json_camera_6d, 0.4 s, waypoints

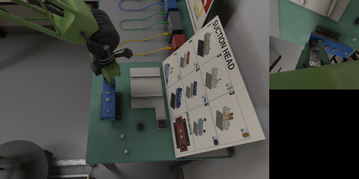R -97 -31 676, -2 48 88, 60 71 -37, 24. Base. Camera 674, 2 -48 -88
{"arm": {"position": [-0.097, -0.031, 0.676], "rotation": [0.800, -0.519, 0.300, 0.599, 0.708, -0.374], "gripper": 0.024}, "base": [0.000, 0.000, 0.000]}

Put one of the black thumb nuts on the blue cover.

{"arm": {"position": [-0.097, -0.031, 0.676], "rotation": [0.799, -0.520, 0.300, 0.600, 0.707, -0.374], "gripper": 0.039}, "base": [0.000, 0.000, 0.000]}
